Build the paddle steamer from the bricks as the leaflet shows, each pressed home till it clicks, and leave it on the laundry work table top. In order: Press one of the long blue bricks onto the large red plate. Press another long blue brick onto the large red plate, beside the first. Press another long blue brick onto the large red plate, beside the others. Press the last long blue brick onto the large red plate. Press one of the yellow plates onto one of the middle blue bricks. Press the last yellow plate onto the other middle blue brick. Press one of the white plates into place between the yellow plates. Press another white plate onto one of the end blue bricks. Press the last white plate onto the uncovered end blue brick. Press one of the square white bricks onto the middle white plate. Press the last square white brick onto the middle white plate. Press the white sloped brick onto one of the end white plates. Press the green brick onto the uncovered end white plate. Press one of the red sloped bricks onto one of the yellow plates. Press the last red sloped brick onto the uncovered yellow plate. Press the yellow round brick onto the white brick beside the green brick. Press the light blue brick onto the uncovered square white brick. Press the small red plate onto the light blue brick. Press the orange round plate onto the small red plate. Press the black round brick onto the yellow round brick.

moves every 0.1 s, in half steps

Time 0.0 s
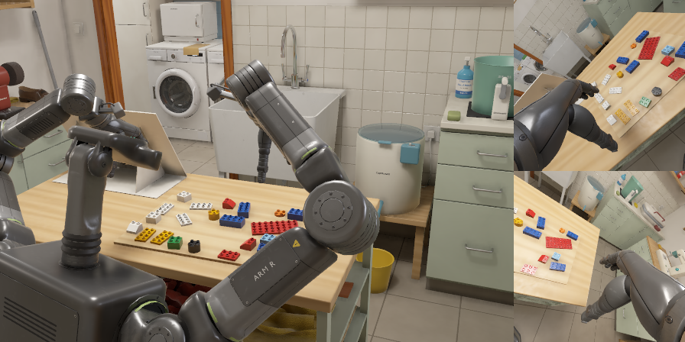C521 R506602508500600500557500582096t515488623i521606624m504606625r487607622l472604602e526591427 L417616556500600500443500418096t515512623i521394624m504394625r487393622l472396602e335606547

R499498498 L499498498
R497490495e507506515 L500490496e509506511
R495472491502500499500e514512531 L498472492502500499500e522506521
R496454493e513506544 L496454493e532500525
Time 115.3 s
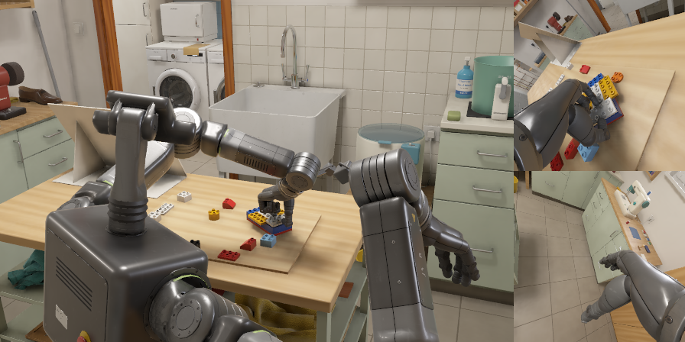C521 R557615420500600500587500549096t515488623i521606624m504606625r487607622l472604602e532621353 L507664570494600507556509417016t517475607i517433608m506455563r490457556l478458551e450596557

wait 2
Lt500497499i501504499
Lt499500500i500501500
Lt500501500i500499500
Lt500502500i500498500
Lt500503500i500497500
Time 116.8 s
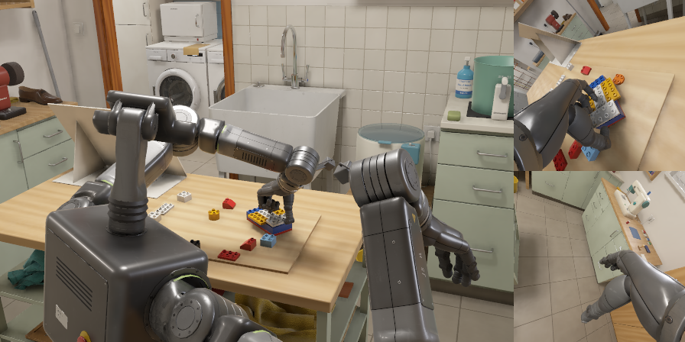C521 R557615420500600500587500549096t515488623i521606624m504606625r487607622l472604602e532621353 L508660570496600505556506417037t515489613i515416615m506457573r490460562l478460556e448595558

L510486481489500493500
L519492470493500493500t500501501m500500501r500500502
L525498465498500496500r500500502l500500502
L519500472r500500502
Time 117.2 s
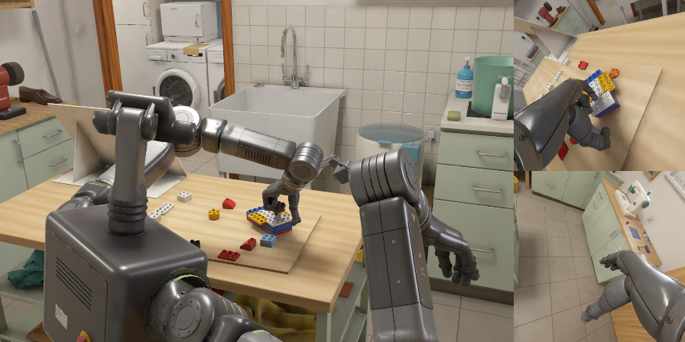C521 R557615420500600500587500549096t515488623i521606624m504606625r487607622l472604602e532621352 L512659564499600501556501417038t515490614i515416615m506457574r490460564l478460558e450595556

Lr500500502
hold
L496498500l501501501
hold
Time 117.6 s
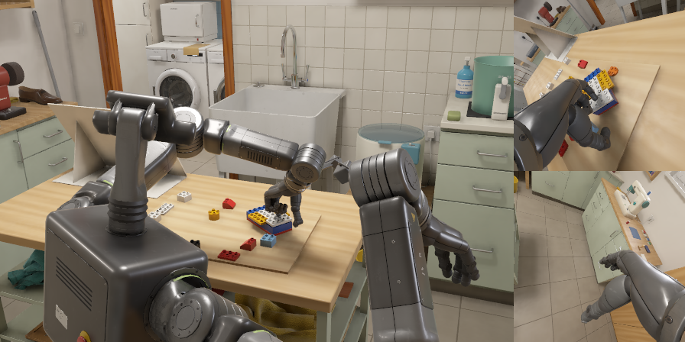C521 R556615421500600500587500549096t515488623i521606624m504606625r487607622l472604602e532621353 L513659563500600500556501417038t515490614i515416615m506457574r490460566l479461560e451595555

hold
hold
L496508500
L496522500
L496532500
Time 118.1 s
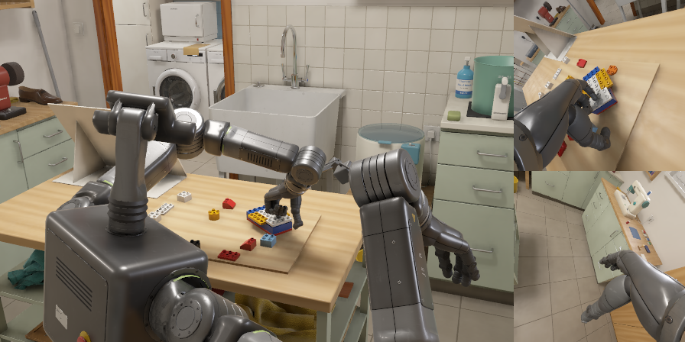C521 R557615420500600500587500549096t515488623i521606624m504606625r487607622l472604602e532621353 L513661563499600501556501417038t515490614i515416615m506457574r490460566l479461560e452597556

L498532500
L498534500
hold
L498526500494500499500i499500504
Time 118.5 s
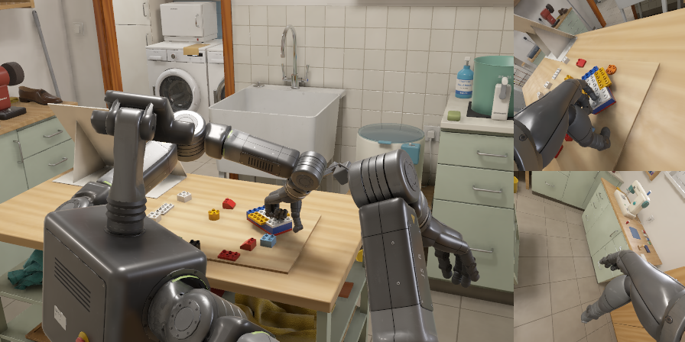C521 R556615420500600501587500549096t515488623i521606624m504606625r487607622l472604602e532621352 L513663563499600503556503417038t515490614i515417612m506457574r490460566l479461560e453598555

L498528500
hold
L498530498i500499505
hold
Li500499506
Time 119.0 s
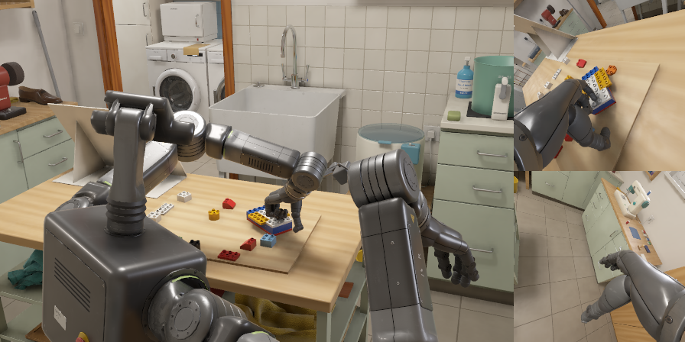C521 R556615420500600501587500549096t515488623i521606624m504606625r487607622l472604602e532621353 L513663563499600504556504417038t515490614i515417613m506457574r490460566l479461560e453598555

hold
L496522500
L498510500i500498505
L498500500
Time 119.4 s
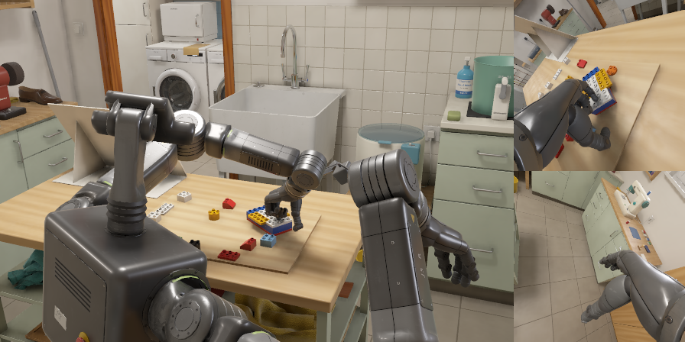C521 R556615420500600500587500549096t515488623i521606624m504606625r487607622l472604602e532621353 L513662563499600503556503417038t515490614i515418617m506457574r490460566l479461560e453597555

L498494500i500497503
L496484500t501494493i501503492
L496472500t502488492i502509490
L484462506498498498500i501510492e484472498
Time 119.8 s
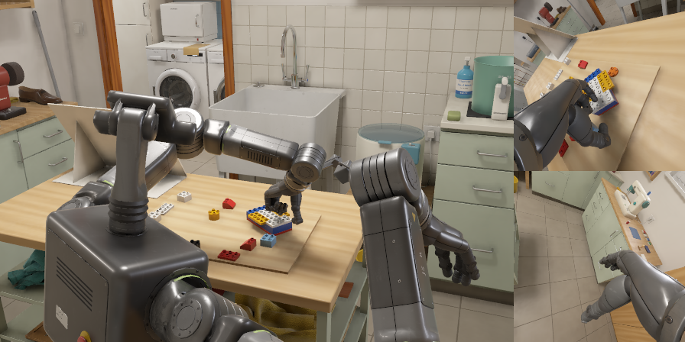C521 R557615421500600500587500549096t515488623i521606624m504606625r487607622l472604602e532621353 L513659563499600501556501417029t516483608i516422611m506457574r490460566l479461560e451596556

L461460516498494500500t500499499i499500500l500500499e470456499
L431468533500488500500t500501500i500502499l500499500e442460518
L404484548500484498500i501503498e421478538
L389498555498480500500t500498499i501506497m500500499r500500499l500500499e410492545
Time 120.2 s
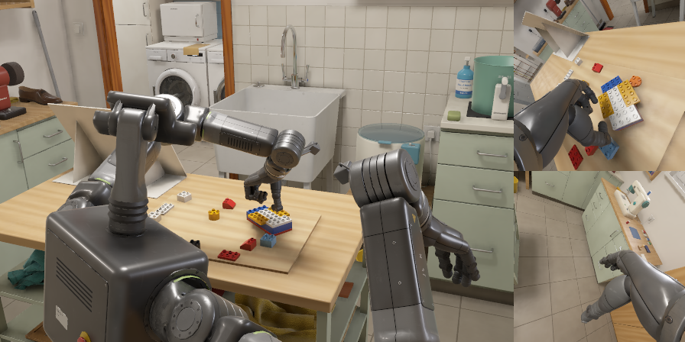C521 R556615420500600500587500549096t515488623i521606624m504606625r487607622l472604602e532621353 L497653571500600500564500423023t516481607i517428607m506457574r490460566l479460560e440589560

L387500556498478500500t500499500i500501500m500499500r500501500l500501500e408494539
L387498556500476500500t500498499i500502500m500500499r500500499e405500536
L389498553500476500500t500499500i500498501m500500501r500500501e407508532
L387498554500474502500t500499500e406512526
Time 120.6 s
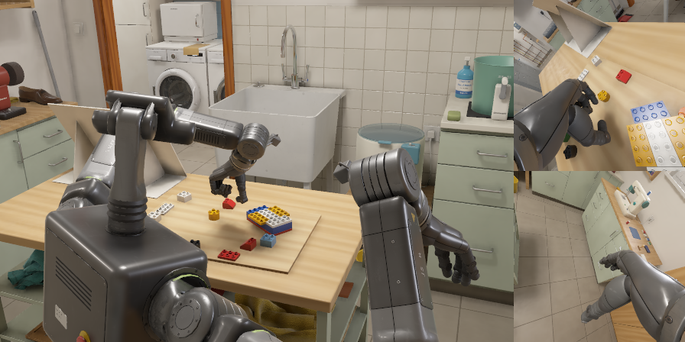C521 R556615420500600500587500549096t515488623i521606624m504606625r487607622l472604602e532621352 L476653581501600500575499433020t516479606i517430607m506456574r490460566l479461560e418589568

L387500554500474502500e405516520
L389500555500476500500e405518514
L387498556500476500500e406524509
L387498556500476502500e408528505
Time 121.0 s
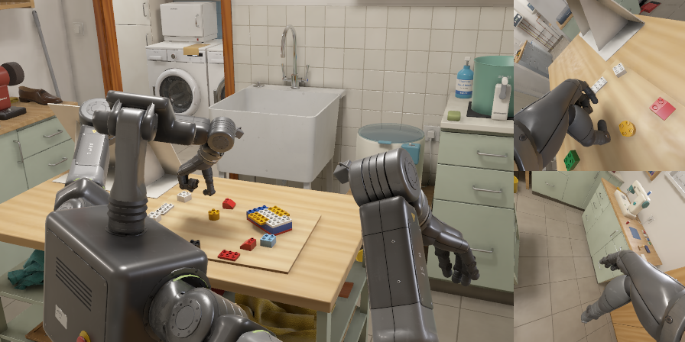C521 R556615421500600500587500549096t515488623i521606624m504606625r487607622l472604602e532622353 L449653595501600500587499450021t516478606i517428608m506456575r490460566l479462560e397593571

L387502554500476502500e410540503
L397508551500480500500e415542499
L410520543500484500500e429540495
L431530533500488502500e453532497
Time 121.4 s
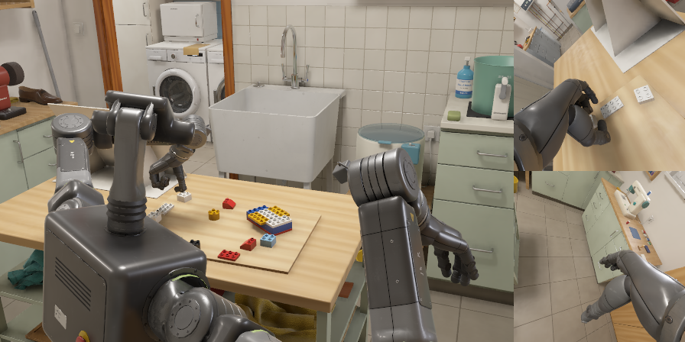C521 R556615421500600500587500549096t515488623i521606624m504606625r487607622l472604602e532622353 L429656605501600499593499463021t516478606i517428608m506456575r490460566l479462560e380601571

L456540521500490502500
L479538510502494502500
L492528505
L500514500
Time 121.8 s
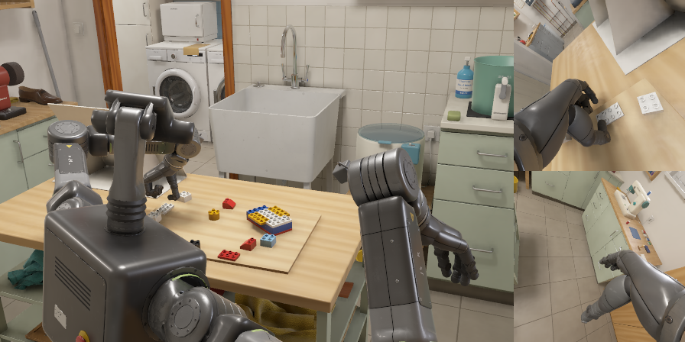C521 R556615421500600500587500549096t515488623i521606624m504606625r487607622l472604602e532621352 L425663607500600500594500466021t516478606i517428608m506456575r490460566l479462560e376606571

L500506498
hold
hold
hold
L500498500
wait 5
L502498498
hold
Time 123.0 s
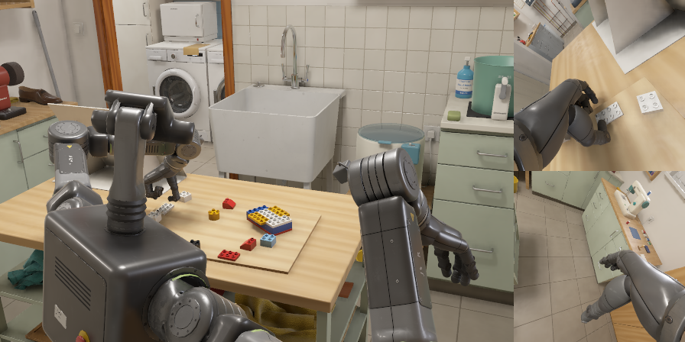C521 R556615421500600500587500549096t515488623i521606624m504606625r487607622l472604602e532621352 L425664607500600500594500466021t516478606i517428608m506456575r490460566l479462560e376606571

hold
hold
L500518500
L500534500
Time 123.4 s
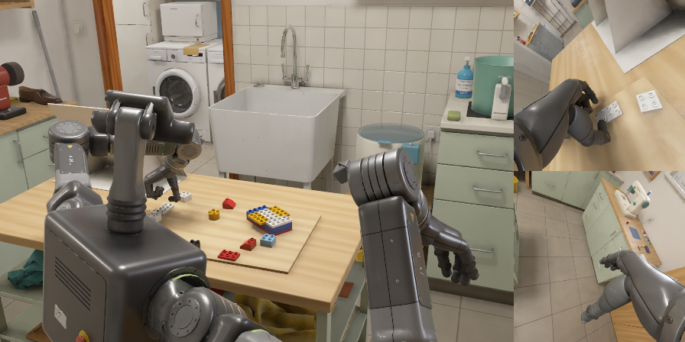C521 R556615421500600500587500549096t515488623i521606624m504606625r487607622l472604602e532621352 L425665607500600500594500466021t516478606i517428608m506456575r490460566l479462560e376606571

L500536498
L500526498
L498516500
L498506500t501497500i500503500e498512502
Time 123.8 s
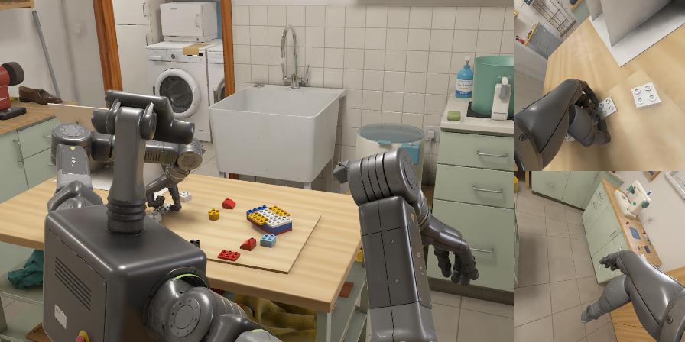C521 R556615421500600500587500549096t515488623i521606624m504606625r487607622l472604602e532621352 L425671607500600500594500466021t516478606i517428608m506456575r490460566l479462560e377608572

Lt501495500i500505500e500510502
Li501505500
Li500505500
Lt500502499i500501499r500500499
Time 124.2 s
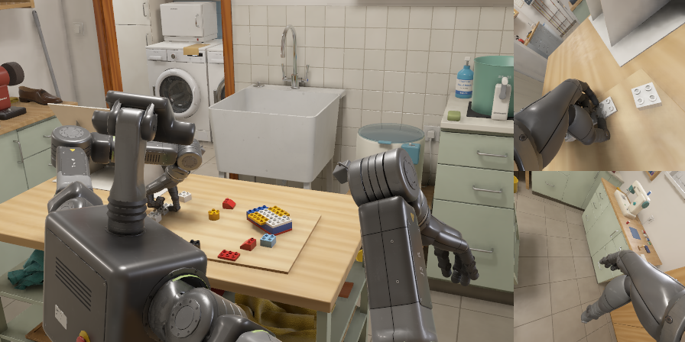C521 R556615421500600500587500549096t515488623i521606624m504606625r487607622l472604602e532622353 L425672607500600500594500466015t517475607i517432608m506456575r490460566l479462560e377609572

Lt500499499i501503498m500500498r500500498l500499499
Lt500496498i501505497m500500497r500500497l501500497
Lt500495499m500500497r500500497l501499497
Lt500494498i501507498m500500497r500500497
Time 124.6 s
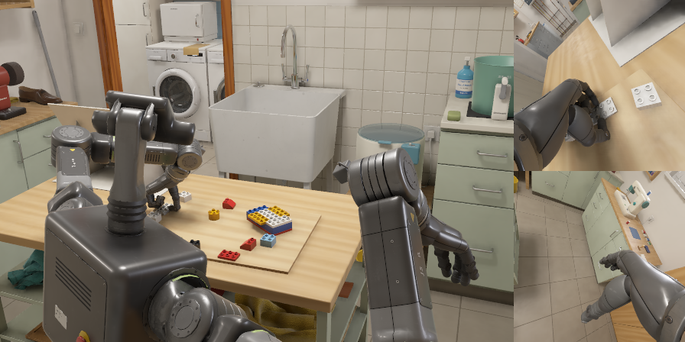C521 R556615421500600500587500549096t515488623i521606624m504606625r487607622l472604602e532622353 L425671607500600500594500466015t517475606i517433607m506456572r490460563l479461557e377609572

Lm500500497r500500497l501500497
Lm500500497r500500497l500500498
Lm500500497r500500497l500500498
Lm500500497r500499497l500500498
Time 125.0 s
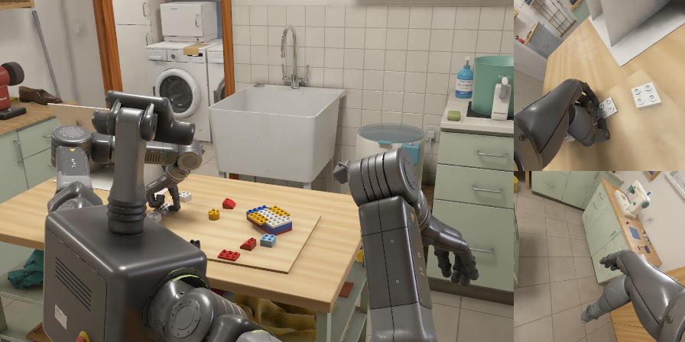C521 R556615421500600500587500549096t515488623i521606624m504606625r487607622l472604602e532622353 L425671607500600500594500466015t517475607i518433608m506456568r490460560l479460554e377609572

L500496500
L500480500m500500497r500499498l500499498
L502458498
L512438495500504500500
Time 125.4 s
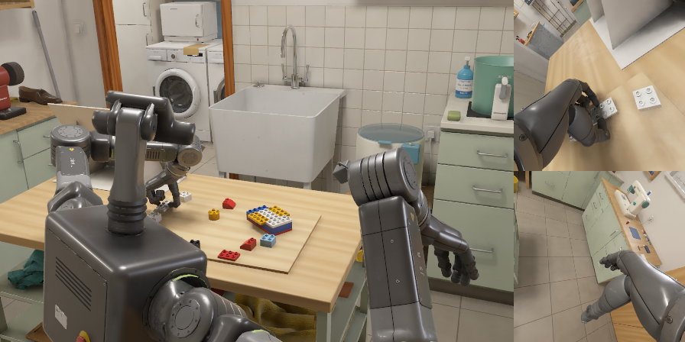C521 R556615421500600500587500549096t515488623i521606624m504606625r487607622l472604602e532622353 L425667607500600500594500466015t517475607i518433608m506456564r491459557l479460552e376608572

L529428491498508498500m500499498r499499499l500499499
L567442485498516496500e546454501
L600466478498524496500
L616486472498528496500r500498499
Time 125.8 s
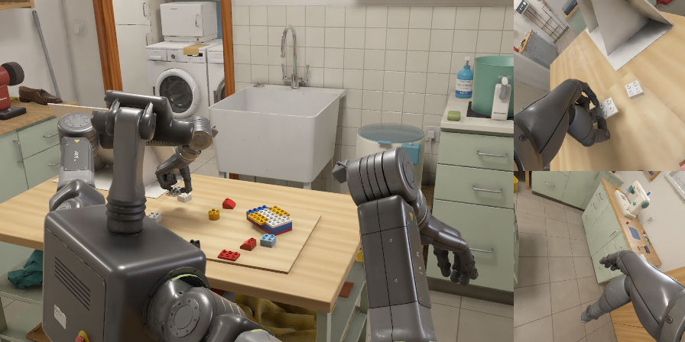C521 R556615421500600500587500549096t515488623i521606624m504606625r487607622l472604602e532621352 L435656604502600499591498458016t517475607i518433608m506455563r490458556l478459551e386600572

L618496470498530496500
L618498472497532494500
L618498472497534494500e588480495
L618498472497534494500e588484491
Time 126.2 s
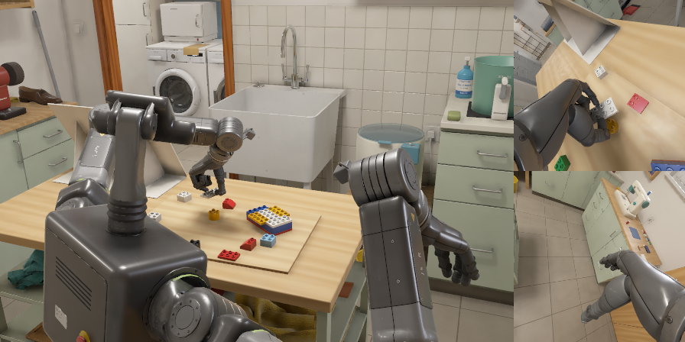C521 R556615421500600500587500549096t515488623i521606624m504606625r487607622l472604602e532622353 L464656598504600496576494436016t517475607i518433608m506455562r490457556l478459551e405596573

L614500474495530494500e589488487
L606500475495526494500
L588504479498522496500
L567516485500516496500
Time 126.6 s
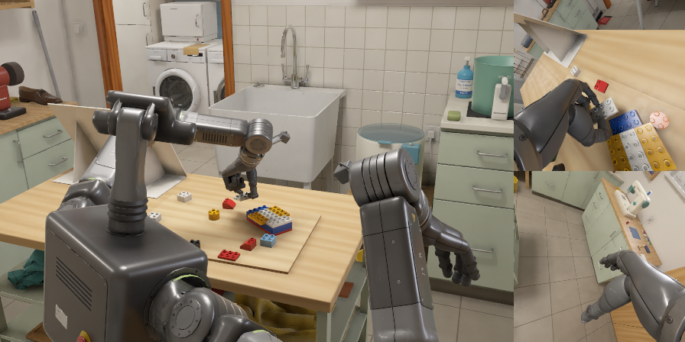C521 R557615421500600500587500549096t515488623i521606624m504606625r487607622l472604602e532621353 L487656592505600492562490422016t517475607i518433608m506455562r490457556l478459551e423595570

L543526490500510496500
L520524496500506498500
L506518499
L498508500
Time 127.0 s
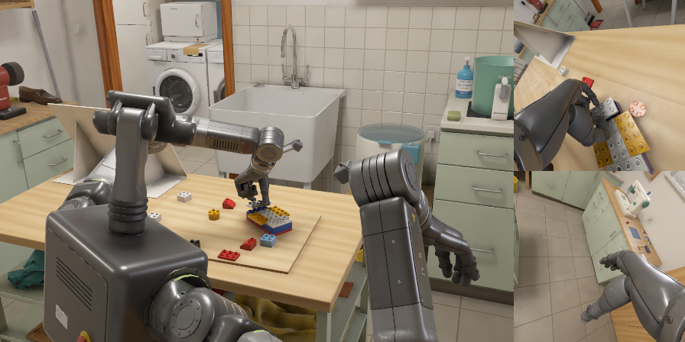C521 R557615421500600500587500549096t515488623i521606624m504606625r487607622l472604602e532621352 L494661591506599491558490419016t517475607i518433608m506455562r490457556l478459551e428597569

L496502500
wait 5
L496498500
hold
L496498500
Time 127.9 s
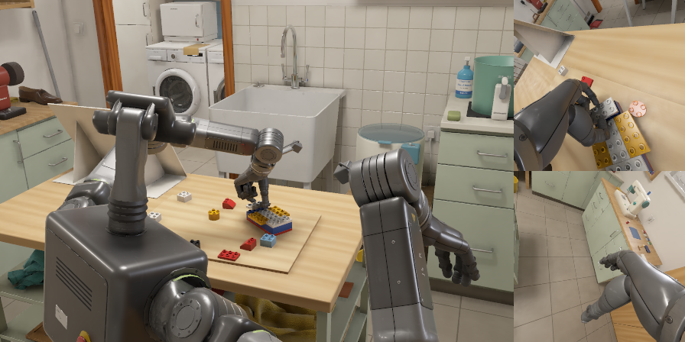C521 R557615420500600500587500549096t515488623i521606624m504606625r487607622l472604602e532622352 L494662591506599492558490419016t517475607i518433608m506455562r490457556l478459551e428598569

hold
hold
L498500498502502498500
L498504496504502498500
L498506496504502498500
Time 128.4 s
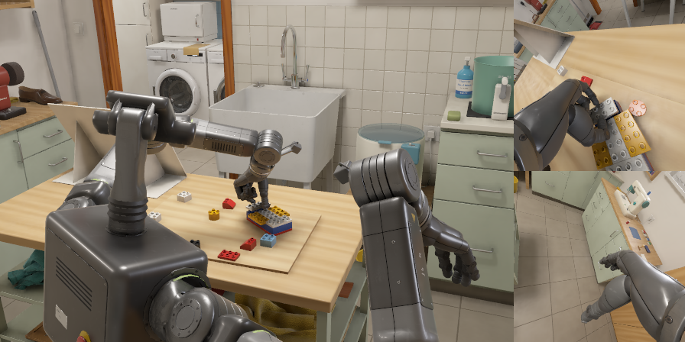C521 R557615421500600500587500549096t515488623i521606624m504606625r487607622l472604602e532622352 L493663590507600493557490418016t517475607i518433608m506455562r490457556l478459551e427598570

L498506498
L498504498
hold
hold
L498498500
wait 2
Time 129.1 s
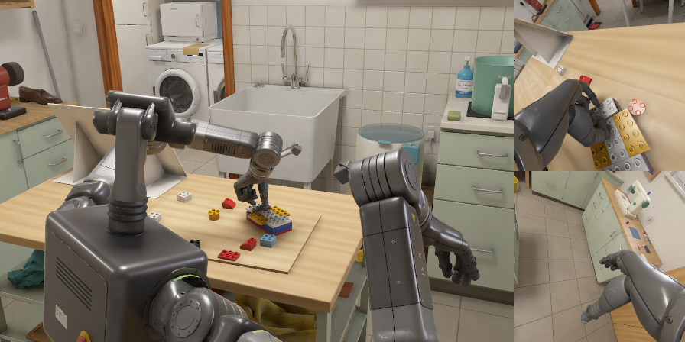C521 R557615421500600500587500549096t515488623i521606624m504606625r487607622l472604602e532622352 L494664590507600494557491418016t517475607i518433608m506455562r490457556l478459551e427598570

hold
L498500500500498500500
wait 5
L498498500t500497499i500504499
Lt500501500i500501500
L498496500i500499500
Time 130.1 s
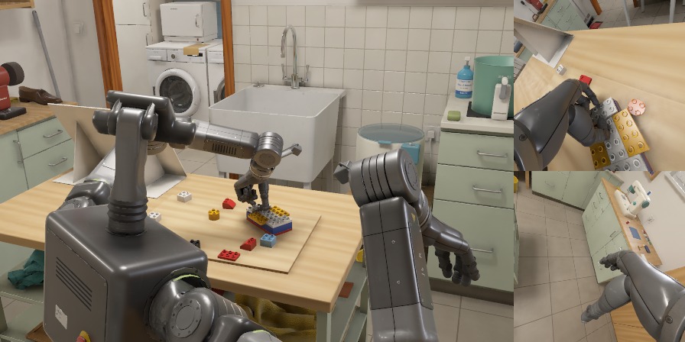C521 R557615421500600500587500549096t515488623i521606624m504606625r487607622l472604602e532622352 L494664590507600494557491419016t517475607i517433608m506455562r490457556l478459551e427598570

Lt500502500i500498500
Lt500503500i500496500m500500501r500501501l500500501
Lm500501505r500502504l500500503
Lt500501500m500501506r500501503l500501503
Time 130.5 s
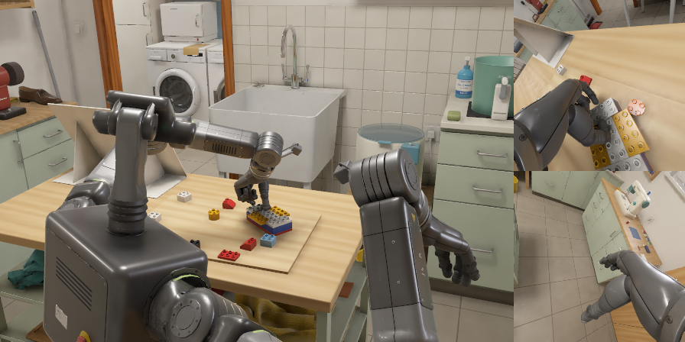C521 R557615421500600500587500549096t515488623i521606624m504606625r487607622l472604602e532622352 L494663590507600494557491419020t517478607i517429608m506456564r490458557l478459552e427598570

Lm500500506r500501506l501502505
L498496500t499504500i499495499m500500506l500501503
L498490500t498510505i498489505m500500505l500500503
L498484500502500502500t498510506i498489507r500500502l500500502
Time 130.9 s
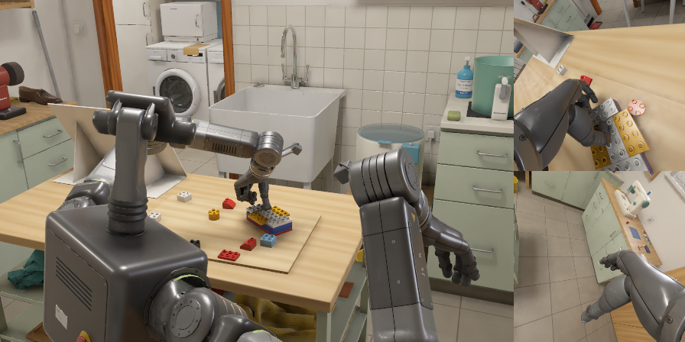C521 R557615421500600500587500549096t515488623i521606624m504606625r487607622l472604602e532622352 L494663590507600494557491419028t516483608i516423609m506456572r490459563l478460557e427598570

L498480498507500505500m500500502r500500502
L493482507509500507500t499503503r500500502l501500501
L486486522509500509500l501500501
L479492534507500507500t500501501r500501501e498494498
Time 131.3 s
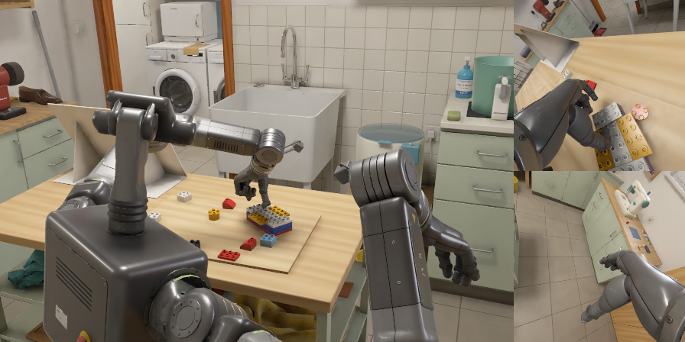C521 R557615420500600500587500549096t515488623i521606624m504606625r487607622l472604602e532621352 L493659592502600499558498418038t514490614i515416615m506456574r490459565l479460559e429596569

L478498536e488494501
L481500528e486502505
L489500513e492502503
hold
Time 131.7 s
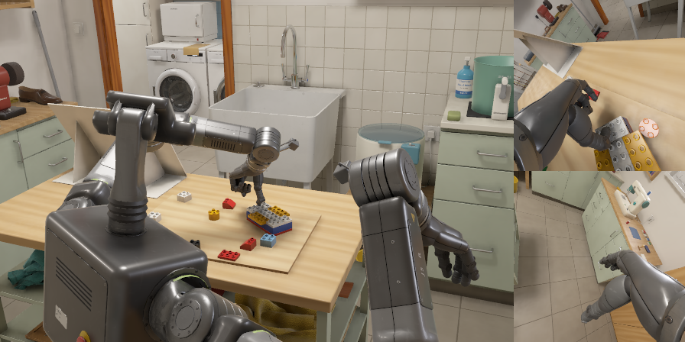C521 R556615421500600500587500549096t515488623i521606624m504606625r487607622l472604602e532622353 L489660598501600500558500418038t515490614i515416615m506456574r490460566l479460559e426596569

L498496500
hold
hold
hold
hold
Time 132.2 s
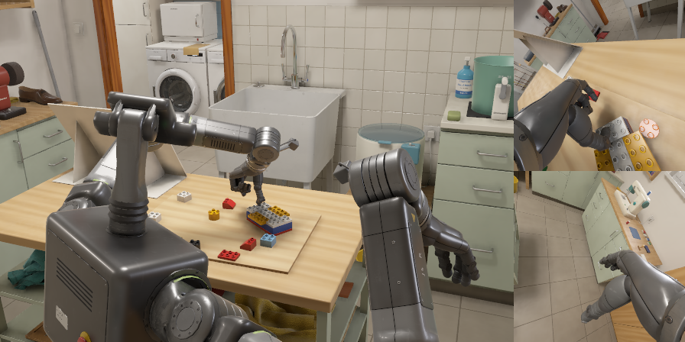C521 R556615420500600500587500549096t515488623i521606624m504606625r487607622l472604602e533622353 L489659598501600500558500418038t515490614i515416615m506456574r490460566l479460559e426596569

L498508500
L498522500
L498532500
L496534500
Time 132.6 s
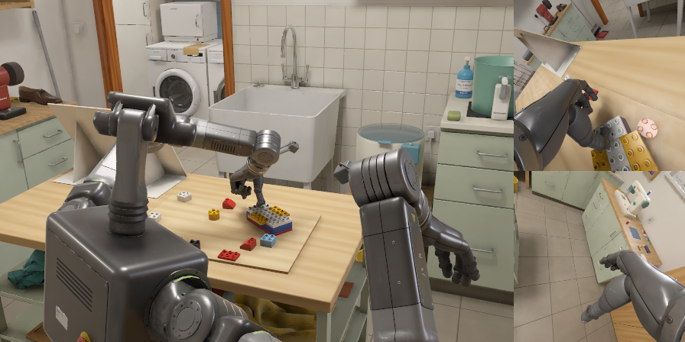C521 R556615420500600501587500549096t515488623i521606624m504606625r487607622l472604602e533622353 L490662598501600500558499418038t514489613i515416615m506456574r490460566l479460559e427597570

L496536500
L496530502
L496530502t500502503
L496530502t501503503
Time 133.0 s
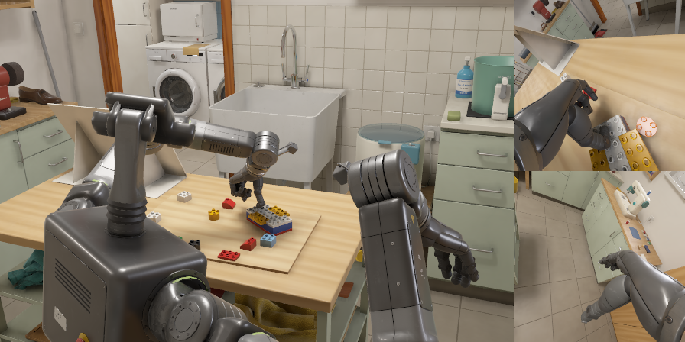C521 R556615420500600501587500549096t515488623i521606624m504606625r487607622l472604602e533622353 L490663598503600499558498418036t515488612i515416615m506456574r490460566l479460559e426598570

L496532502t501503504
Lt500503504
Lt500504505
hold
hold
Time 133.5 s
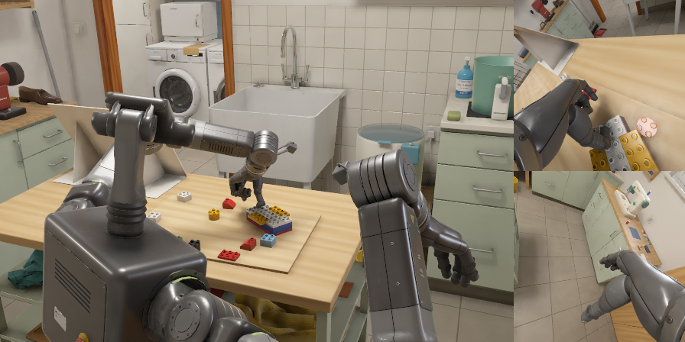C521 R556615420500600501587500549096t515488623i521606624m504606625r487607622l472604602e533622353 L490663598504600499558497418037t515488612i515416615m506456574r490460566l479460559e426598570

L496516502
L496502502
L498494500
L500490498
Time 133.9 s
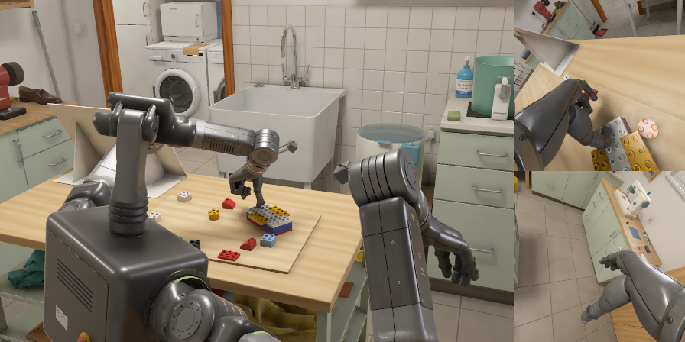C521 R556615421500600500587500549096t515488623i521606624m504606625r487607622l472604602e533622353 L489662598502600499558498418038t515490615i515416615m506456574r490460566l479460559e426598570

L498484498t500502500
L498478498
L498472498t500498498
L498468500t500498498e499482492
